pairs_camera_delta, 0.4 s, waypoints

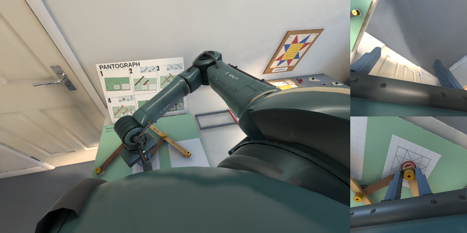R -121 173 480, 0 66 75, -70 54 -47, 28. L -531 114 166, 0 66 75, -82 43 -38, 110. Base. Head -35 49. Camera 530, 0 -66 -75

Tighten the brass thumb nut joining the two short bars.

R: position x=+0 y=+0 z=+0 rotation rx=+0.1 ry=-19.4 rz=-22.0 | L: position x=+0 y=+0 z=+0 | base forward=+0 left=+0 turn_left=+0.0
